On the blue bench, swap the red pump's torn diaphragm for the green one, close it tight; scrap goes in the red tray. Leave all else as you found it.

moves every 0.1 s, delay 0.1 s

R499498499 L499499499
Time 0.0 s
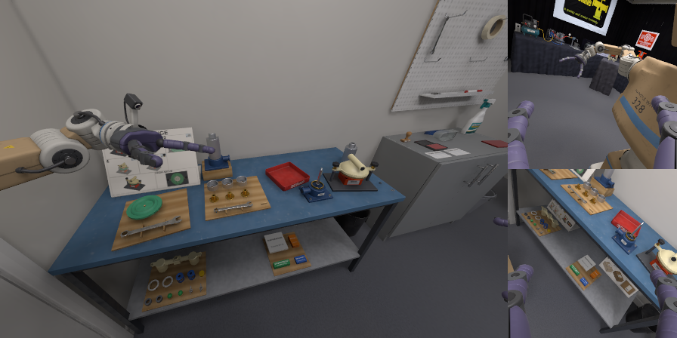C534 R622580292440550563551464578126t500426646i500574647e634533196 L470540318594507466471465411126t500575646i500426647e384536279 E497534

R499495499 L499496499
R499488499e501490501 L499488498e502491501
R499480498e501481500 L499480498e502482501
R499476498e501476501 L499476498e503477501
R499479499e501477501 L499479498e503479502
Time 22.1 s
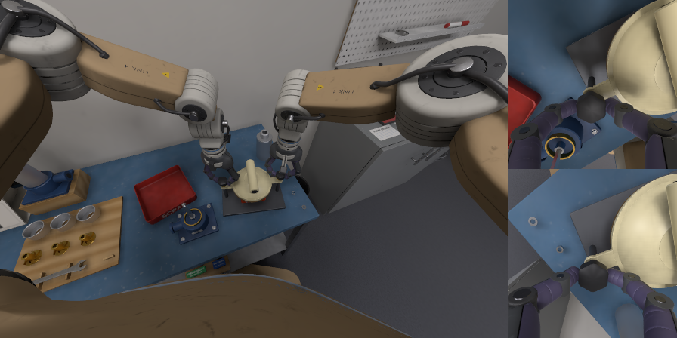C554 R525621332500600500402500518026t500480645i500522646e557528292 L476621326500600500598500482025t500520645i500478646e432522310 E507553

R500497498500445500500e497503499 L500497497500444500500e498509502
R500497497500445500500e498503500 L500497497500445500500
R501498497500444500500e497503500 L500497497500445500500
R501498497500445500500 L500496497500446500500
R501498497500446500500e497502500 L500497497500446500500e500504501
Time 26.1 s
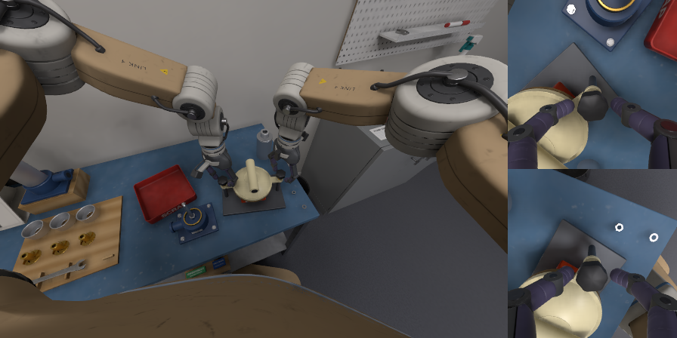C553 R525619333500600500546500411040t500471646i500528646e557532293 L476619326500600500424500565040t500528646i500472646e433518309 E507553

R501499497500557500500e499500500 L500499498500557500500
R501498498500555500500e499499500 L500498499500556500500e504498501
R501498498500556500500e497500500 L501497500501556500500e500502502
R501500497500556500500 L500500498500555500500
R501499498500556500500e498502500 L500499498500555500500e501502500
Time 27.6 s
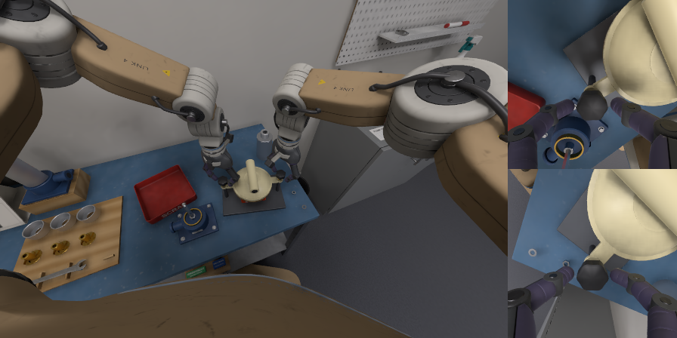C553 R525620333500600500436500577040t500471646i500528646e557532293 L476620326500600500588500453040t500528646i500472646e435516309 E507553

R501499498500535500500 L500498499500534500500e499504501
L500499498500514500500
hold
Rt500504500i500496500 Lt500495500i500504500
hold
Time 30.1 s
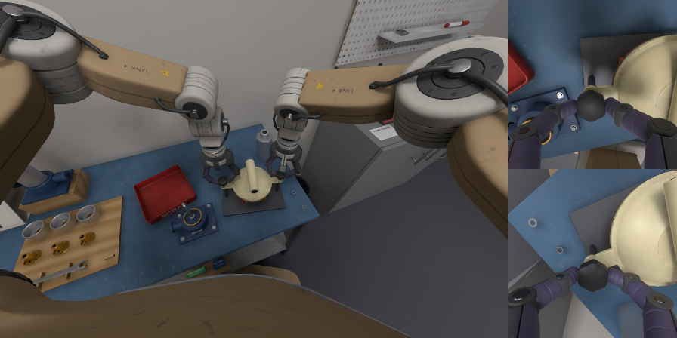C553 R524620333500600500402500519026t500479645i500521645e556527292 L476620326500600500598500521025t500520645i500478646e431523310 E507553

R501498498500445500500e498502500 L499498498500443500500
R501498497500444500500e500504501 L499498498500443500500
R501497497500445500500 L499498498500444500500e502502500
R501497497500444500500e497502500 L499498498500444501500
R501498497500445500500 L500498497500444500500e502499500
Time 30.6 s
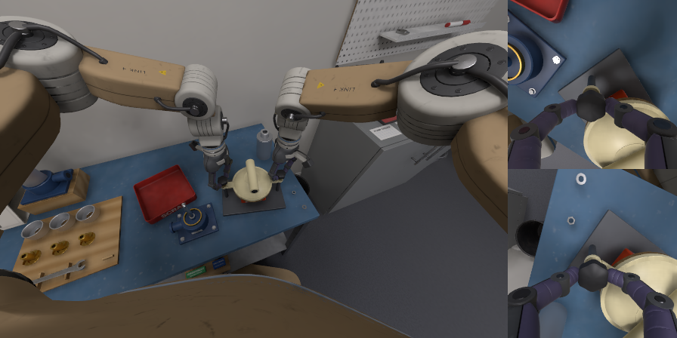C554 R524620332500600500438500421026t500479645i500521646e556527292 L476620326500600500524500597025t500520645i500478646e430527311 E507553

R501498497500446500500e499503501 L500498497500444500500
R501497497501445500500e498504500 L500497497500445500500e501500499
R501498497500444500500 L500498497500443500500e502500500
R501498497500445500500e497502500 L501498497500444500500e503497500
R502497497500445500500e499504500 L501497497500445500500e504498500
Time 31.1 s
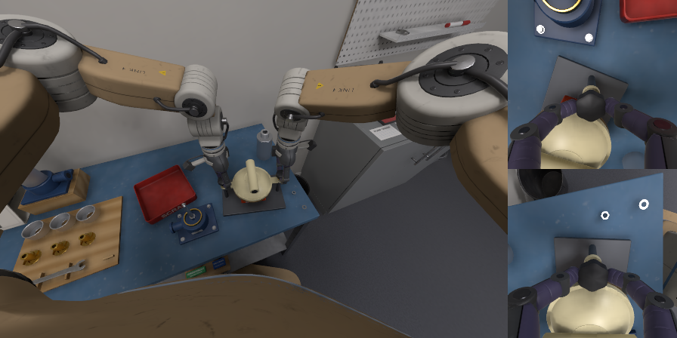C554 R524620332500600500523500403026t500479645i500521645e556526292 L476620326500600500438500578025t500520645i500478646e429527310 E507553

R502498498500444501500 L501497497500444500500
R502498498500446500500e499501500 L501498497500445500500e503501501
R502497498501444500500e499503500 L501498497500443500500
R502498498500446500500e499503500 L502497498500444500500e503498501
R502498498500444501500e498501499 L502497498500443500500
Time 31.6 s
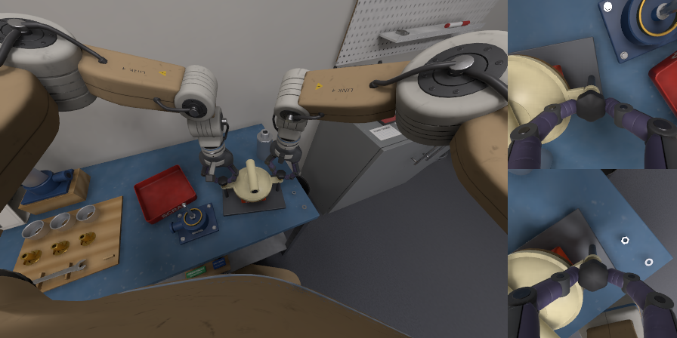C554 R524620332500600500597500475026t500479645i500521645e557527292 L476620326500600500402500480025t500520645i500478646e430527311 E507553

R502497498500445501500e499501500 L502498498500445500500e501501500
R502498498500445500500 L502498498500444500500e502499500
R501498499500449500500t500529485i500458476 L502497498500447500500t500472486i500542477
R501497499500467500500t500510497i500484495 L502498499500466500500t500490496i500516495
R501498499500486501500t500499500i500501500 L501498499t500501500i500499500
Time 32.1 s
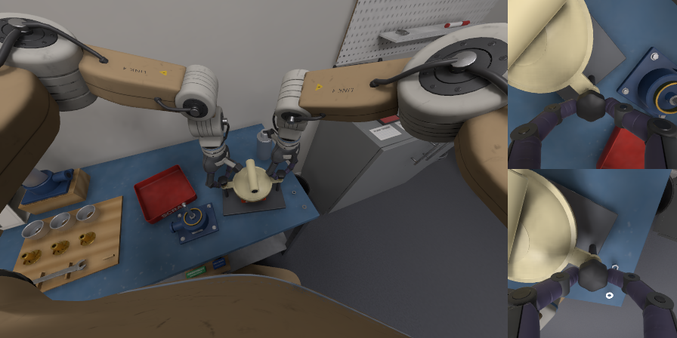C553 R525620332501600500578500563026t500479645i500522646e556524292 L476619325500600500460500408026t500520645i500478646e430527311 E507553

R501498498t500497500i500503500 L501498499500498500500t500503500i500497500
Rt500496500i500504500 Lt500503500i500496500
hold
Lt500501500i500499500
Rt500498500i500501500 Lt500502500
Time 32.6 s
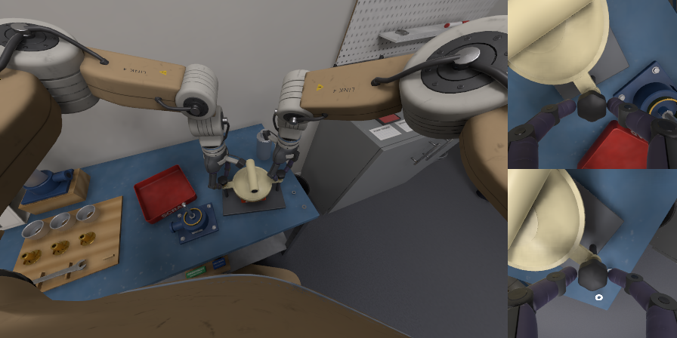C553 R525619332500600500574500567036t500474646i500526646e556524292 L476619326500600500465500406035t500525645i500473646e430527311 E507553

R501499498500504500500i500501500 L500498498500504500500t500503500i500499500
R501499499500523500500t500498500 L500498498500522500500
R501499499500543500500i500501500 L501498499500543500500t500502501
R501498498500553500500 L501499499500553500500e504490499
R501499498500556500500 L501499499500556500500
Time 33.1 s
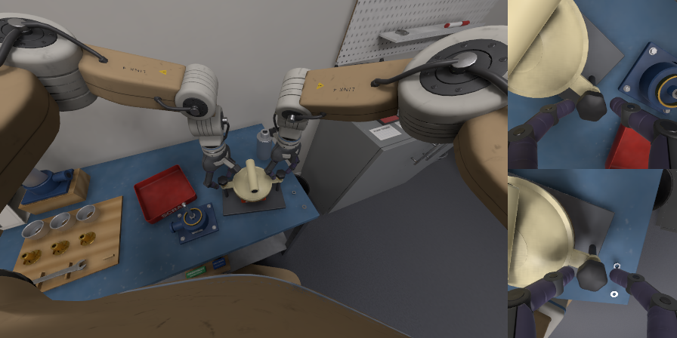C553 R525619332500600500595500532039t500472646i500527646e557526292 L476619326500600500430500428039t500528646i500473646e430526311 E507553

R501499498500555499500 L500498499500555500500
R501499498500555499500 L500499498500556500500e505490498
R500498498500556499500 L500498499500556500500
R501499498500556500500e498507500 L501498499500556500500
R501499497500555500500 L501498499500555500500
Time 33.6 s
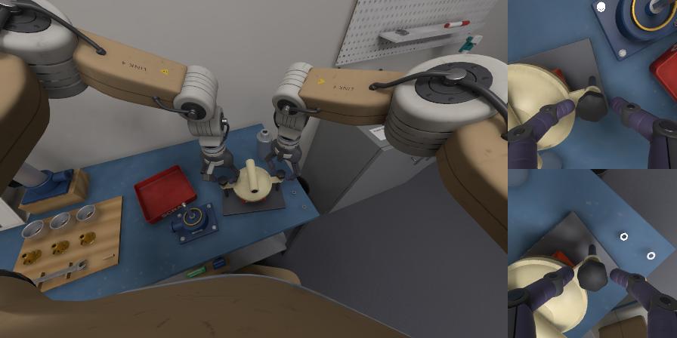C553 R524619333500600500572500430040t500472646i500527646e557532293 L476619326500600500404500529039t500528646i500473646e433520310 E507553

R501499498500557500500e498501500 L500498498500557500500
R501499497500557500500 L500499498500557500500
R501498498500556499500e497500499 L500499499500557500500e504498500
R501499498500555499500e496500499 L500499499500555500500e501502501
R500498499500557500500e496499500 L500498499500556500500
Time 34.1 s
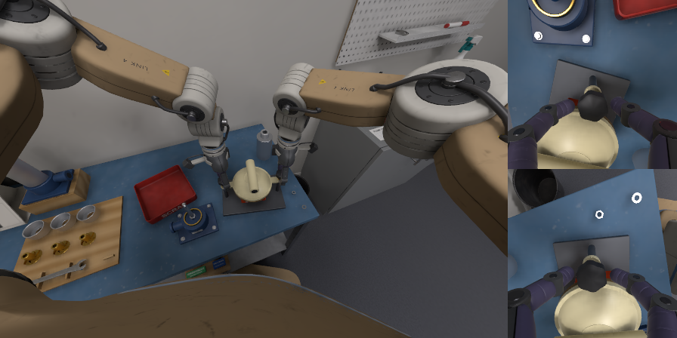C553 R524620333500600500479500402040t500472646i500527646e557532293 L476619326500600500474500597039t500528646i500473646e434517309 E507553

R501498498500557500500 L500498498500556500500e501501500
R502499498500557500500e498502500 L501498498501557500500
R501500497500556500500e498500500 L500499499501557500500e499505501
R501498498500557500500e498499499 L501498500500557500500
R501499498500556500500e497501500 L500499499500556500500e501502500
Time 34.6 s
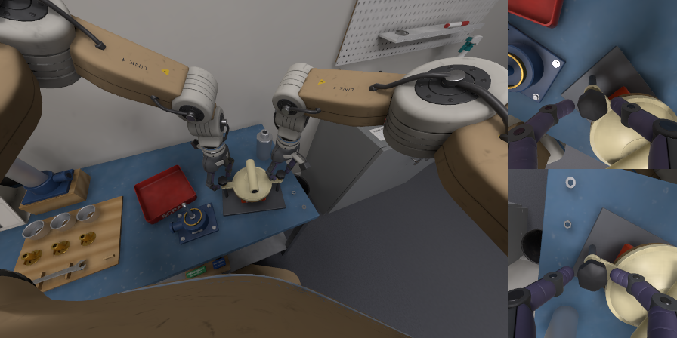C553 R524620333500600500406500466040t500472646i500527646e557532293 L476619326500600500568500574039t500528646i500473646e435516309 E507553

R501498498500556500500 L501498499500556500500e501500500
R501498497500556500500e498502500 L500498498500556500500e499504501
R501499498500556500500e497500501 L501499499500556500500
R501499499500556500500e497500499 L500499499500556500500e501503501
R501499498500556500500e497502501 L500498499500556500500
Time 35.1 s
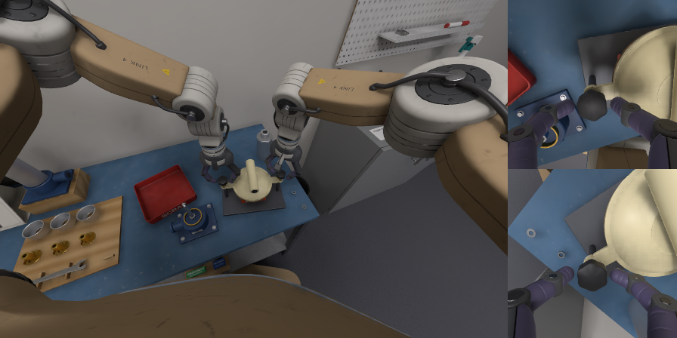C553 R524620333500600500420500561040t500472646i500527646e557532293 L476619326500600500598500482039t500528646i500473646e435516309 E507553

R501499498500557500500e498501500 L500499498500557500500e499503501
R501498498500552500500 L501499498500552500500
R501498498500534500500 L501499499500534500500
R501499497500513500500 L501498499500513500500
L500498499
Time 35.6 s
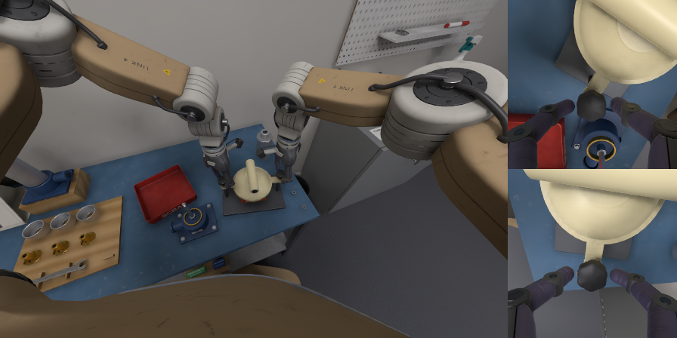C553 R524619333500600500479500598040t500472646i500527646e557533293 L476619326500600500564500423039t500528646i500473646e435516309 E507553

Rt500505500i500496500 Lt500494500i500504501
Rt500509500
Rt500504500 Lt500494500i500504500
Rt500499500i500496500 Lt500495500i500506500
Rt500501500i500499500 Lt500498499i500503499
Rt500517494i500478492 Lt500484494i500524491
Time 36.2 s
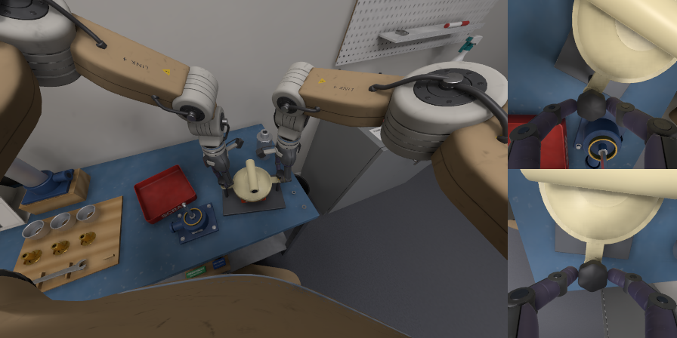C553 R524620333500600500479500598032t500476646i500524646e557533293 L476619326500600500563500422030t500522647i500476647e435516309 E507553

Rt500532485i500459477 Lt500470485i500542477
Rt500539476i500448463 Lt500465480i500548469
Rt500538477 Lt500466481i500546471
Rt500538477 Lt500467482i500546472
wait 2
R501497499500477500500 L500498499501477500500
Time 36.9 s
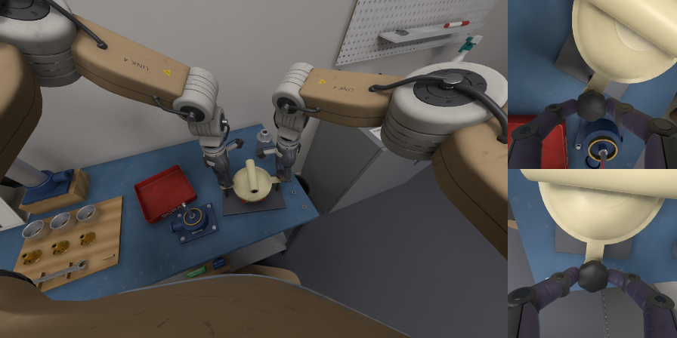C553 R524620332500600500479500598026t500480645i500522645e557533293 L476619326500600500563500422026t500520645i500478646e435516309 E507553

R501497499500455500500e496489500 L500498499501455500500
R501497499501445500500 L500498499500445499500
R501497499500444500500 L500498499500445500500
R501497499500443500500 L500498499500444500500
R501497499500444500500 L500498499500445500500
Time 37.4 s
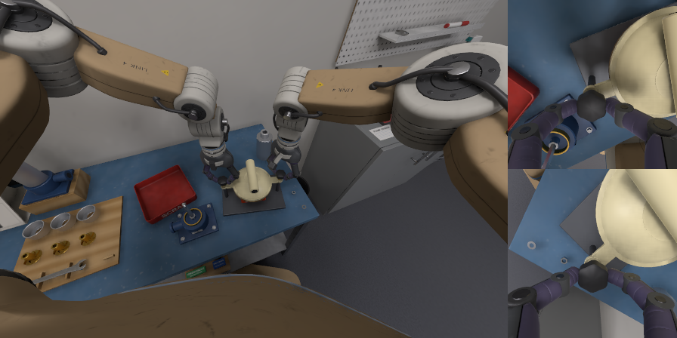C553 R525620332500600500415501553026t500480645i500522645e557529293 L476619326500600500600500492026t500520645i500478646e433520310 E507553

R500497499500443500500e497498500 L500498499500443500500
R500497498500443500500 L499498498500443500500
R500498498500444501500e498503499 L499498498500445500500
R500498498500444500500e499502501 L500498498500444500500
R500497498500444500500e499503500 L500498498500444500500e502502501
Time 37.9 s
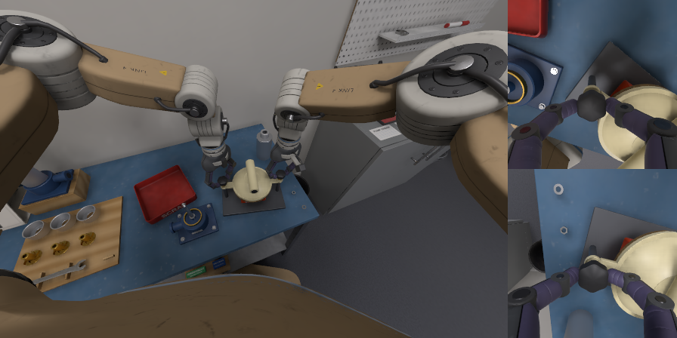C554 R525620332500600500415500447026t500480645i500522645e556527292 L476620326500600500551500586026t500520645i500478646e430527311 E507553

R500497498500444500500e497503500 L500498498500445500500
R500497498500443500500 L500498498500444500500e502500500
R500497497500444500500e498501500 L500498498500444500500e503499500
R500497497500443500500e499503501 L500498497500443500500
R500498497500444501500e499503500 L500498497500445500500e501502500
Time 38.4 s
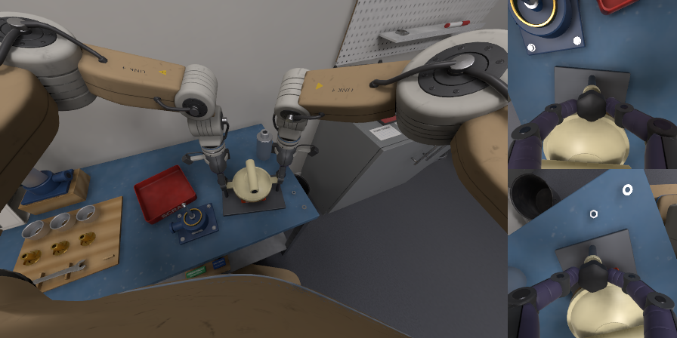C554 R524620332500600500500500400026t500480645i500522645e556527292 L476619326500600500456500590026t500521645i500478646e429526311 E507553

R501498497500444500500e498501500 L500498497500444500500e502500500
R501497497500443500500e498502500 L501498497500443500500e504498500
R501497497500444500500 L501498497500444500500
R501498497500444500500e499502500 L501498498500444500500e504499500
R501497497500444500500e498505500 L501498498500445500500
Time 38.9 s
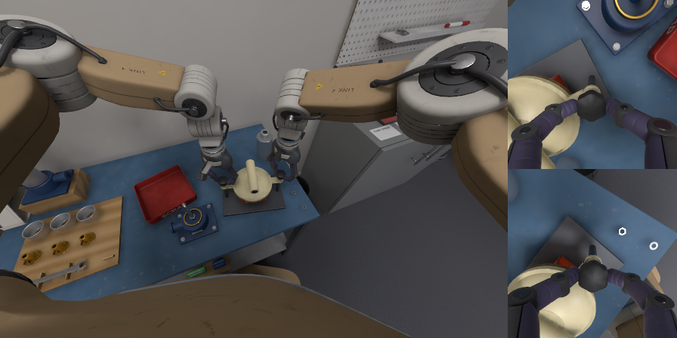C554 R524620332500600500579500438026t500480645i500522645e556526292 L476619325500600500402500520026t500520645i500478646e429527311 E507553

R502497497500444500500 L501498498500444500500e503500500
R502498498500444500500e498501500 L501498498500444500500e502502500
R502497498500443500500e499502500 L501498498500443500500e501502501
R502497498499444500500 L501498498500444500500e503502500
R502498498500448500500t500530485i500458476 L501498499500448500500t500475488i500537481
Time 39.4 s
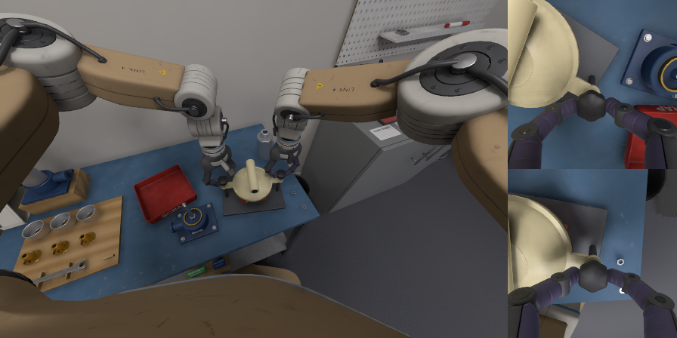C554 R524620332500600500594500533026t500480645i500522645e557526292 L476619325500600500430500429026t500520645i500478646e430527311 E507553

R502497498500465500500t500511497i500484495 L501498499500465500500t500491497i500514496
Rt500499500i500501500 L501498499t500501500i500499500
Rt500497500i500503500 Lt500503500i500497500
Rt500497500i500503500 L501498498500500500500t500504500i500495500
Lt500505500i500495500
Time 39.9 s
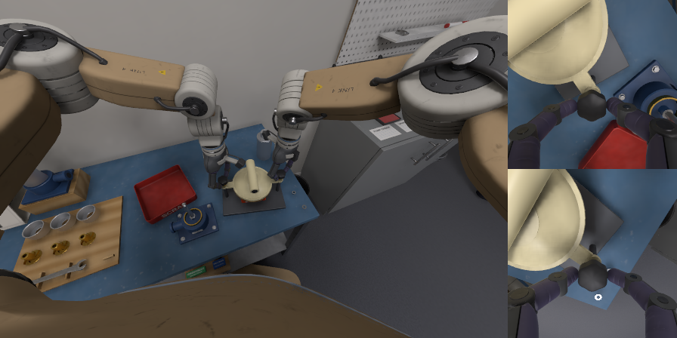C553 R525619332501600500573500568033t500476645i500525646e556524292 L476619326500600500464500407033t500524646i500475646e429528311 E507553

R501499498 Li500497500
hold
R501499498500503501500 L500499499500504500500
R501499499500522500500t500498500i500501500 L501499499500522500500e505493499
R501499499500543500500t500497500i500502500 L501498499500543500500
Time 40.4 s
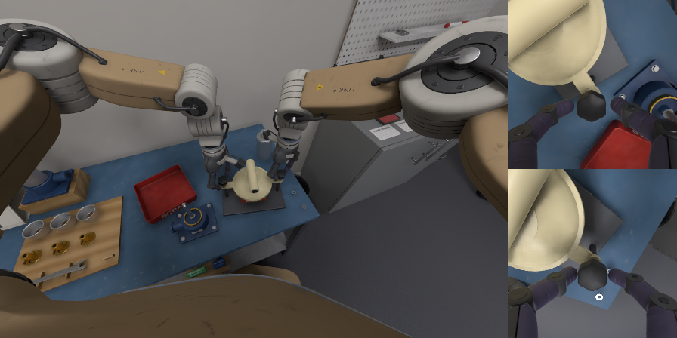C553 R525619332500600500577500564034t500475645i500526646e556524292 L476619326500600500459500409040t500528646i500472647e429528311 E507553

R500499498500553500500 L501498499500554500500
R501499498500556500500 L500498499500556500500
R501499498500556500500 L500499499501556500500
R501498498500555499500 L500499498500555500500e507489498
R501499497500557499500t500499501 L500499498500557500500
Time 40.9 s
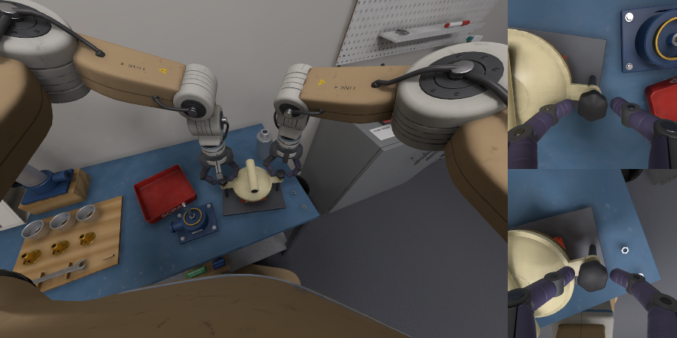C553 R525619333500600500594500465039t500472645i500527646e557530293 L476619326500600500400500490040t500528646i500472647e432521310 E507553

R500499497500557500500i500500501 L501498499500557500500
R501499498500556500500e498504500 L501498499500557500500
R501498498500556499500e496498500 L501498499500556500500
R501498498500556499500e496498500 L500498499500556500500
R501499498500556500500 L500499498500556500500e503498500
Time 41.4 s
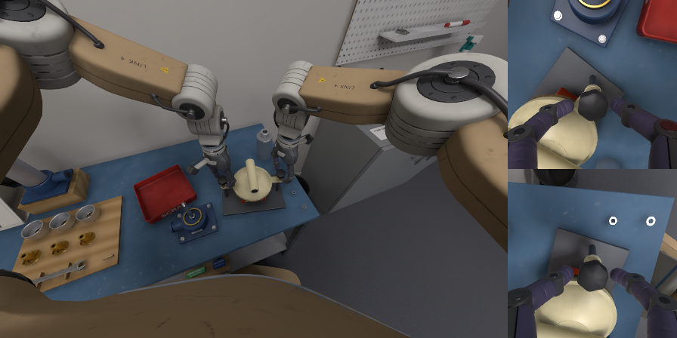C553 R524618332500600500530500404040t500471646i500528647e557530293 L476618326500600500432500573040t500528646i500472647e434516309 E507553

R501498499500556500500e498501500 L501497499501555500500e499502503
R501500498500555500500 L500500499500555500500
R501499497500557500500e498501500 L500499499500557500500e501502500
R501498497500556500500e499498499 L500498499500556500500
R501498498500556500500e497498499 L500498498501557500500e501502500
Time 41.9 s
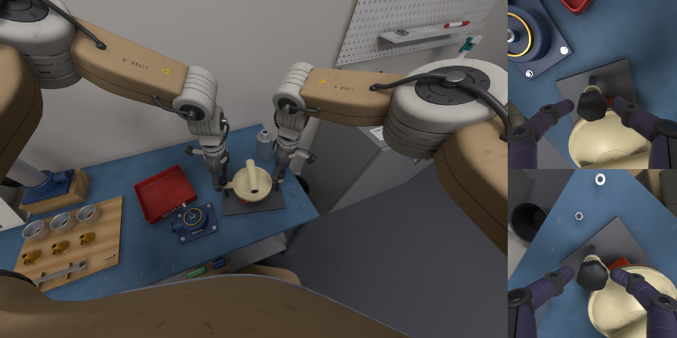C553 R525619333500600500435500424040t500471646i500528647e557533293 L476619326500600500525500597040t500528646i500472647e434517309 E507553

R501499498500555500500 L500498498501555500500
R501498498500556500500e497502500 L500499499500556500500e500502500
R501499497500556500500e497500499 L501499499500556500500e501502500
R501498498500557500500e497500499 L501499499500556500500e500504501
R501499498500555500500e497502500 L501498499500555500500
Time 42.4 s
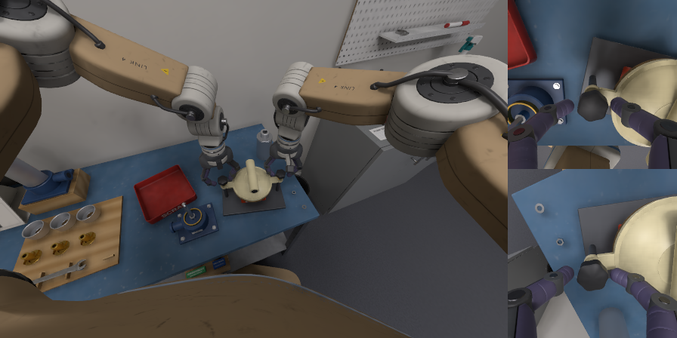C553 R524619333500600500403500524040t500471646i500528647e557532293 L476619326500600500598500521040t500528646i500472647e434516309 E507553

R501499498500556500500e497501500 L500498498500556500500e501501500
R501499498500556500500e498502500 L500498498500556500500e500503501
R501498498500556500500e498502500 L500499499500556500500e499504501
R501498498500552500500e498501500 L501499499500552500500
R501499498500533500500 L501499499500533500500
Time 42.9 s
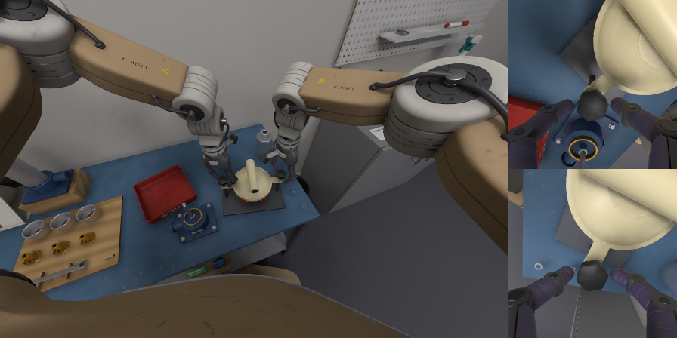C553 R525619332500600500467500594040t500471646i500528647e557532293 L476619326500600500571500430040t500528646i500472647e435516309 E507553

R501499498500513500500 L500498499501513500500
hold
Rt500506500i500494500 L500498499500500500500t500496500i500505500
hold
Rt500506500i500494500 Lt500496500i500505500
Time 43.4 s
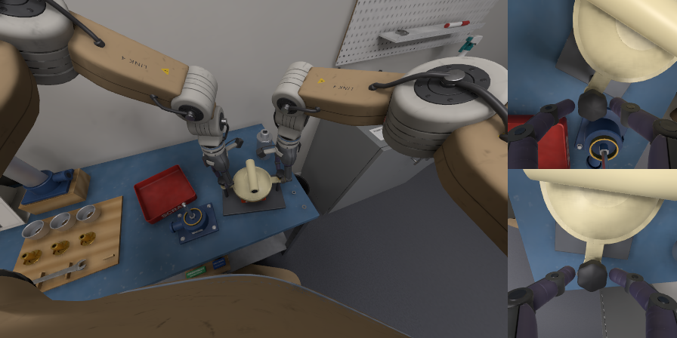C553 R524619333500600500478500597032t500476646i500524647e557532293 L476619326500600500562500422034t500525646i500475647e435515308 E507553

Rt500502499i500498499 Lt500496500i500505500
Rt500516494i500477491 Lt500496500i500505500
Rt500529486i500459478 Lt500493498i500512496
Rt500536480i500451467 Lt500477490i500533483
Ri500452468 Lt500465480i500549467
Rt500535481 Lt500464479i500550465
Ri500453469 Lt500462478i500551463
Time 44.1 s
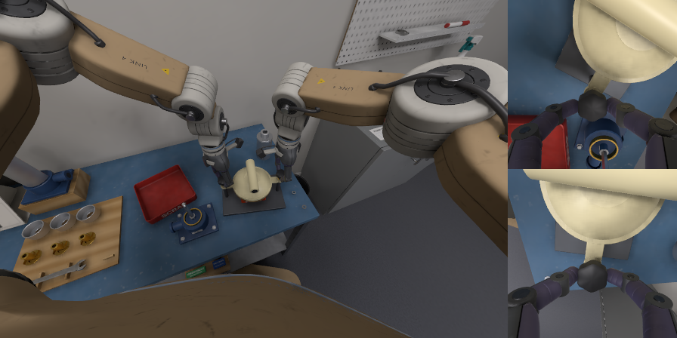C553 R524619332500600500477500597026t500479645i500521646e557532293 L476619326500600500563500422026t500521645i500479646e435515308 E507553

Rt500534482 Li500552462
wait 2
R501498498500478500500 L500498499500478500500
R501498498500455500500 L500498499500455500500
R501497498500444500500 L500498499500444500500
R501497498500443500500e496487498 L500498499500443500500
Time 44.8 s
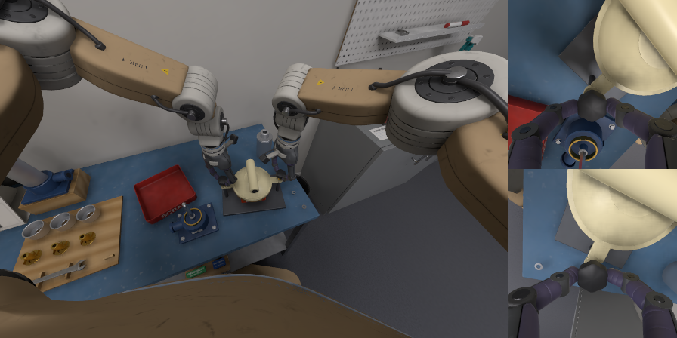C553 R524619332500600500434500575026t500479645i500521646e557530293 L476619326500600500592500461025t500521645i500479646e433518309 E507553

R501498498500443501500 L500498499500443500500
R501498498500444501500e497496498 L500498498500444500500
R501498498500443500500e499502501 L500498498500443500500
R501498498500444500500 L500498499500444500500
R501497498500445500500e499501501 L500498498500445500500
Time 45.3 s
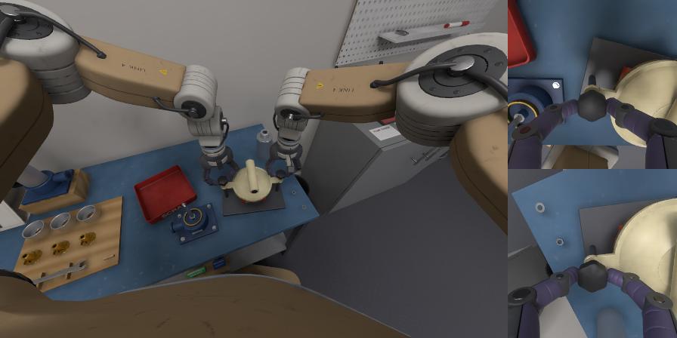C553 R525619332500600500401500483026t500479645i500521646e557526292 L476619326500600500582500558025t500521645i500479646e430524310 E507553

R501497498500444500500e499503501 L500498498500444501500
R501498498500444500500 L500498498500444501500e501505501
R501498498500443500500e497501500 L500498498500444500500e502500500
R501497498501443500500e499503500 L500498498501444500500
R501497498500443501500 L500498498500443500500e501500500
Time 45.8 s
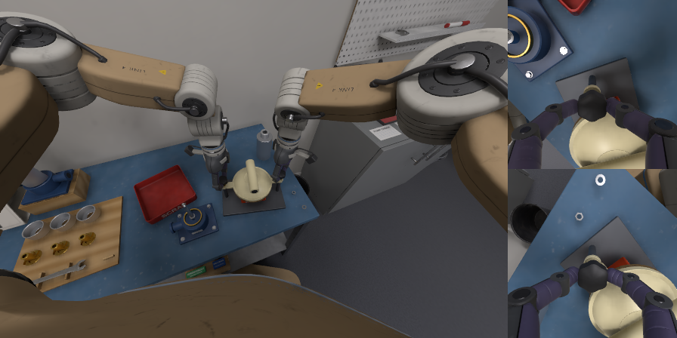C554 R525619332500600500462500408026t500479645i500521646e557527292 L476619326500600500495500600025t500521645i500479646e430526311 E507553

R501498498500444500500e499502501 L500498498500444500500
R501498498500444500500e498504500 L500498498500445500500e504498500
R501498498500443500500e497503500 L500498498500443500500
R501497498500443500500e498501500 L500498498500443500500e503498500
R501498498500444500500e499501501 L500498498500444500500
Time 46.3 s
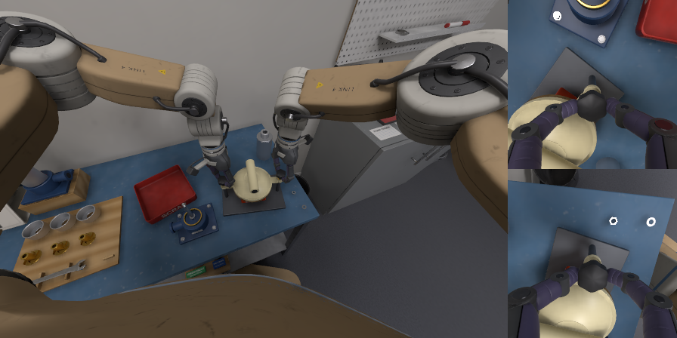C554 R525619332500600500557500418026t500479645i500521646e556526292 L476619326500600500413500550025t500521645i500479646e430526311 E507553

R501498498500443500500e499501500 L501498498500443500500e502500501
R501497498500443500500e498501500 L501498498500444500500e501501501
R501498498500442500500e499502500 L501498498500443500500e503501501
R501498498500443501500e499503500 L501498498500444500500e502500500
R501497498500443501500e498502499 L501498498500443500500
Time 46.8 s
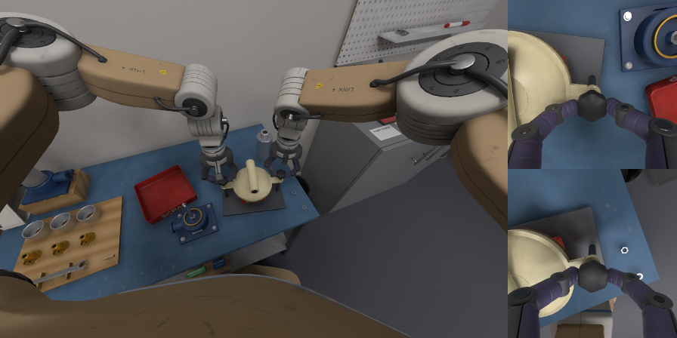C553 R525619332500600500600500495026t500479645i500521646e556526292 L476619326500600500407500463025t500521645i500479646e430526311 E507553

R501498498500443500500 L501498498500443500500e502501500
R501498498500448500500t500526488i500462480 L501498498500448500500t500471485i500543475
R501497498500466500500t500509497i500486495 L501498498500466500500t500489496i500517494e503499500
R501498498500486501500t500499500i500501500 Lt500501500i500499500
Rt500497500i500503500 Lt500503500i500497500
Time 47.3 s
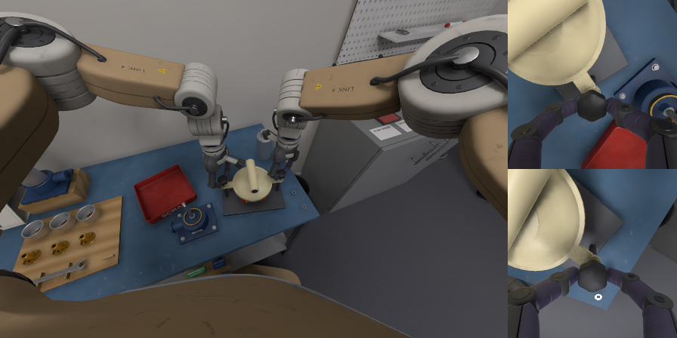C553 R524619332500600500572500569029t500478646i500523646e556524292 L476619326500600500463500407028t500522645i500477646e430526311 E507553

R502498498500500500500t500495500i500504500 L501498499500500500500t500504500i500497500
L500499499
Rt500498500i500503500 L500499499t500501500i500499500
Rt500499500 Lt500501500i500498500
R500499498500504500500t500499500 L501498499500504500500t500502500
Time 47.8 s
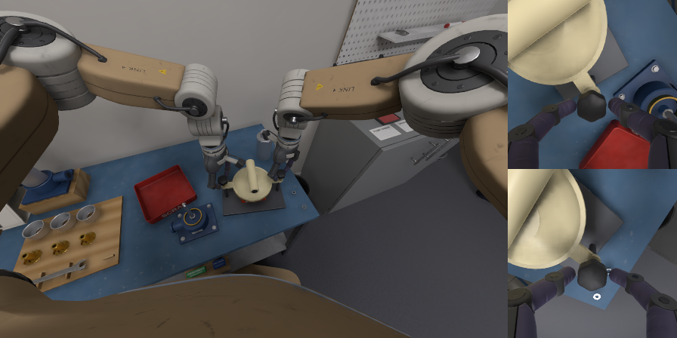C553 R525619332500600500572500569038t500473646i500527647e556523292 L476619326500600500463500407035t500526645i500474646e430526311 E507553

R500499498500522500500 L500498499500522500500t500502501
R501499498501543500500 L500498499500542500500
R501498499501554500500 L500498498500553500500t500501501
R501499498500555500500 L501499498500556500500i500499500
R501499498500557500500 L501499499500557500500e507489498
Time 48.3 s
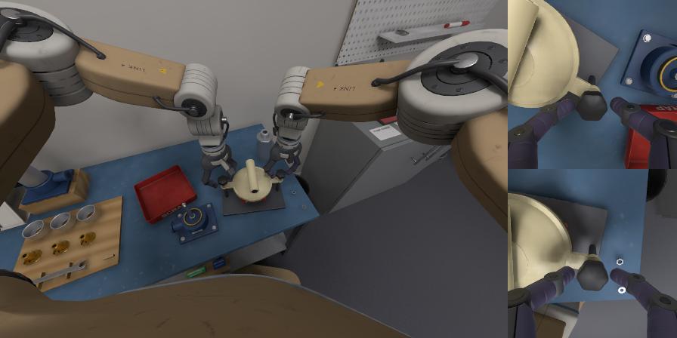C553 R524619333500600500600500506039t500472646i500528647e557528293 L476619326500600500412500453039t500528646i500473646e431523310 E507553

R501499498500556500500 L501498499500556500500
R501499498500557500500 L500498499500557500500
R501499498500556500500e498508501 L500499499500556500500
R501499498500556500500e498503499 L500499499500556500500
R501498498500556500500 L501498498500556500500
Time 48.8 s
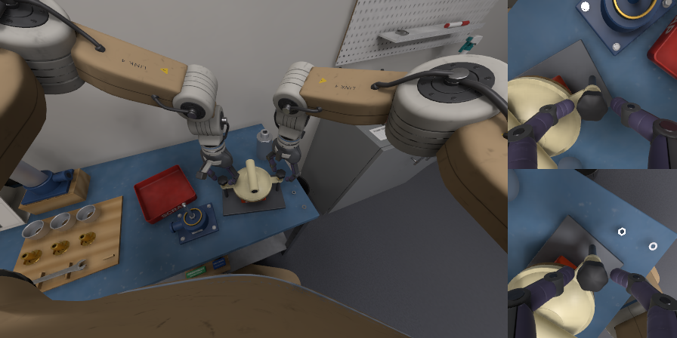C553 R525619333500600500558500419039t500472646i500528647e558532293 L476619326500600500413500550040t500528646i500472646e434518309 E507553

R501498498500556500500e496502499 L500498498500556500500e503495498
R501499497500555499500e495500499 L500499498500556500500
R500498498500555499500e496499499 L500498499500556500500e500501501
R500499497500555500500e497501499 L501498499501555500500
R501499498500557500500 L500499499500556500500e499504501
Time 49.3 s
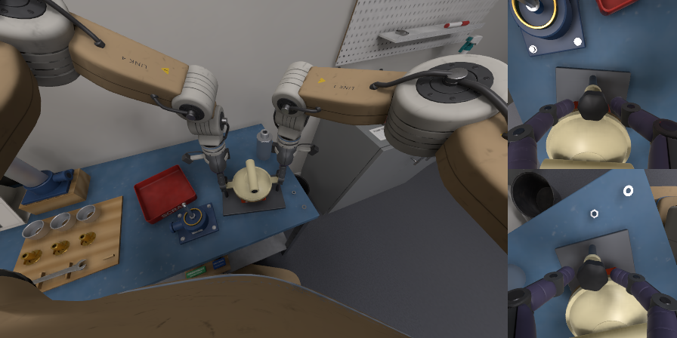C553 R524619333500600500463500407039t500472646i500528647e557532293 L476619326500600500495500600040t500528646i500472646e435516309 E507553

R501498498500556500500e497502501 L501498499500556500500
R501499498500555500500e498499500 L500499499500555500500e501502501
R501498498500556500500e498499500 L501498499501556500500e499505502
R501499498500556500500e497502501 L500499498500556500500
R501499498500556500500e498501500 L500499499500556500500e501503501
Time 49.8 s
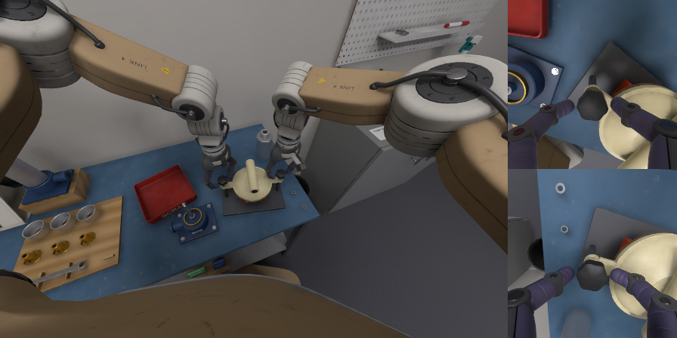C553 R524619333500600500404500472039t500472646i500528647e557532293 L476619326500600500576500565040t500528646i500472646e434516309 E507553

R501499498500556500500 L500498499500556500500
R501498498500557500500e499502500 L501498499500557500500e501502501
R501499497500557500500e498500501 L501499498500557500500
R501498498500556500500e499499500 L500499499500556500500e500502501
R501499498500556500500e497501501 L500498499500556500500
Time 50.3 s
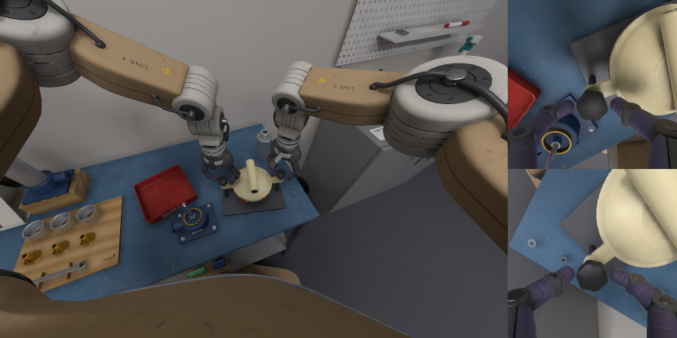C553 R524619332500600500432500573039t500472646i500528647e557532293 L476619326500600500592500461040t500528646i500472646e435516309 E507553

R501499498500553500500 L500499499500553500500e501501500
R501498498500534500500 L501498499500534500500
R502499498500513500500 L500499498500513500500
hold
Rt500504500i500495500 Lt500494500i500505501
